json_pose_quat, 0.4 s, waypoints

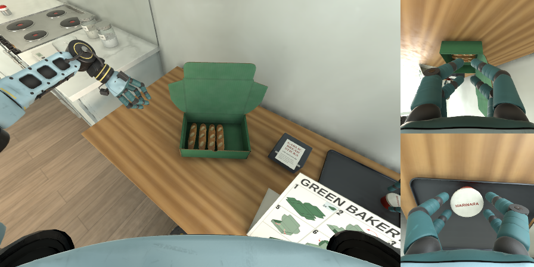R 240 -699 45, 0 0 -100, -85 53 0, 63, tips 19 -40 131, 19 40 131, -19 39 131, -19 -39 131. L 562 214 211, -3 -61 -79, 100 -4 0, 11, tips 19 14 131, 19 -14 131, -19 -14 131, -19 13 131. Base. Head 0 56. Camera 124 -2 644, 56 0 -83, 0 -100 0
{"right": {"position": [0.240, -0.699, 0.045], "rotation": [0.000, -0.483, 0.875, 0.002], "gripper": 0.063, "thumb": [0.019, -0.040, 0.131], "index": [0.019, 0.040, 0.131], "middle": [-0.019, 0.039, 0.131], "ring": [-0.019, -0.039, 0.131]}, "left": {"position": [0.562, 0.214, 0.211], "rotation": [0.225, 0.683, 0.654, -0.235], "gripper": 0.011, "thumb": [0.019, 0.014, 0.131], "index": [0.019, -0.014, 0.131], "middle": [-0.019, -0.014, 0.131], "ring": [-0.019, 0.013, 0.131]}, "base": [0.000, 0.000, 0.000], "head": [0.002, 0.977]}

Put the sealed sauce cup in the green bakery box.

{"right": {"position": [0.239, -0.699, 0.031], "rotation": [0.000, -0.483, 0.875, 0.000], "gripper": 0.052, "thumb": [0.019, -0.035, 0.131], "index": [0.019, 0.034, 0.131], "middle": [-0.019, 0.033, 0.131], "ring": [-0.019, -0.034, 0.131]}, "left": {"position": [0.562, 0.215, 0.211], "index": [0.019, -0.014, 0.132], "ring": [-0.019, 0.014, 0.131]}}
